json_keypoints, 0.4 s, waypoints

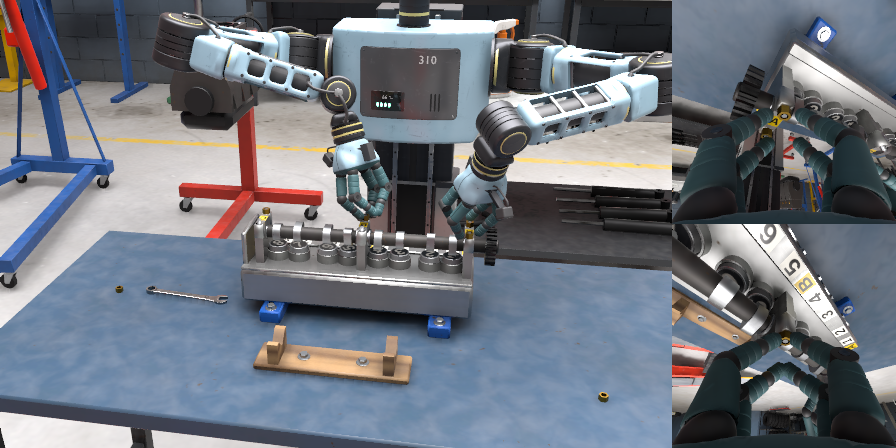R 332 -46 988, 27 31 -91, -76 65 0, 6, tips 19 -10 129, 19 13 131, -19 5 128, -19 -5 128. L 355 131 988, -36 -21 -91, 49 -87 0, 22, tips 19 19 131, 19 -19 131, -19 -18 131, -19 18 131. Base. Camera 1542 127 1516, -89 -17 -41, -19 98 -1
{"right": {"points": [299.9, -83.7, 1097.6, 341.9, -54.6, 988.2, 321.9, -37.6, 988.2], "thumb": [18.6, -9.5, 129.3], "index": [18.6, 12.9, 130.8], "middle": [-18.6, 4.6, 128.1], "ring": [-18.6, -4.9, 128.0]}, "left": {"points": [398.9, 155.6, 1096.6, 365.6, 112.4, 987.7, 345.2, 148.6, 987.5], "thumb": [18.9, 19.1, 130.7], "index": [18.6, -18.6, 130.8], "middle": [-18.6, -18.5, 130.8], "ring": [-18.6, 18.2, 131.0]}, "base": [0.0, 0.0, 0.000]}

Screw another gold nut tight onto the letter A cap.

{"right": {"points": [299.7, -83.2, 1097.3, 343.0, -55.1, 987.9, 320.4, -35.8, 988.0], "thumb": [18.6, -12.8, 129.5], "index": [18.6, 16.1, 130.9], "middle": [-18.6, 7.9, 128.4], "ring": [-18.6, -8.3, 128.2]}, "left": {"points": [399.1, 155.9, 1096.4, 363.5, 116.7, 987.5, 347.7, 145.0, 987.3], "thumb": [18.9, 13.8, 130.7], "index": [18.6, -13.3, 130.8], "middle": [-18.6, -13.2, 130.8], "ring": [-18.6, 11.8, 131.0]}, "base": [0.0, -0.1, 0.000]}
